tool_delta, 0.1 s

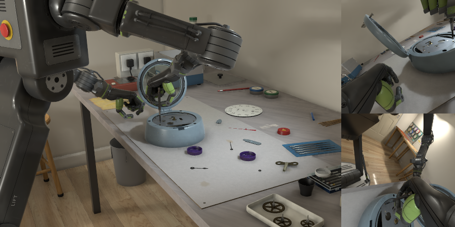R -55 430 1310, -6 99 11, -93 -10 36, 0, tips 17 36 106, 19 53 108, 6 45 63, -10 43 55, -22 42 50. L -152 528 1490, 36 93 -8, -88 31 -36, 3, tips 17 -34 107, 18 -60 107, 6 -43 74, -10 -40 66, -21 -39 59. Base. Camera 554, -1 33 94, 100 4 0

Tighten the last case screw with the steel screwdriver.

R502502499496505448501t501513493i503487491m500500500r500500500l500500500 L500500500500500500501t500500500i500500500m500500499r500500500l500500500 B500500500
